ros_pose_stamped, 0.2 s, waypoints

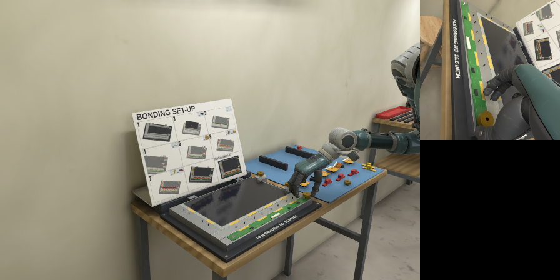R 324 -229 52, 13 2 -99, 98 16 13, 47, tips 12 12 125, 24 74 125, 6 74 126, -10 40 66, -21 39 60. Base. Camera 693 797 565, -5 -95 -30, -100 5 1
pose: {position: {x: 0.3238, y: -0.2292, z: 0.0518}, orientation: {x: 0.646, y: 0.760, z: 0.052, w: 0.042}}
gripper: {position: 0.0466}
thumb: {thumb_x: 0.0117, thumb_y: 0.0120, thumb_z: 0.1247}
index: {index_x: 0.0239, index_y: 0.0735, index_z: 0.1253}
middle: {middle_x: 0.0058, middle_y: 0.0738, middle_z: 0.1255}
ring: {ring_x: -0.0095, ring_y: 0.0399, ring_z: 0.0656}
little: {little_x: -0.0215, little_y: 0.0390, little_z: 0.0596}
base: {forward: 0.0000, left: 0.0000, turn_left: 0.000}

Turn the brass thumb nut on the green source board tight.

pose: {position: {x: 0.3312, y: -0.2201, z: 0.0518}, orientation: {x: 0.647, y: 0.760, z: 0.052, w: 0.042}}
gripper: {position: 0.0433}
thumb: {thumb_x: 0.0170, thumb_y: 0.0160, thumb_z: 0.1247}
index: {index_x: 0.0238, index_y: 0.0736, index_z: 0.1253}
middle: {middle_x: 0.0058, middle_y: 0.0730, middle_z: 0.1254}
ring: {ring_x: -0.0096, ring_y: 0.0405, ring_z: 0.0652}
little: {little_x: -0.0212, little_y: 0.0389, little_z: 0.0589}
base: {forward: -0.0001, left: 0.0002, turn_left: 0.001}
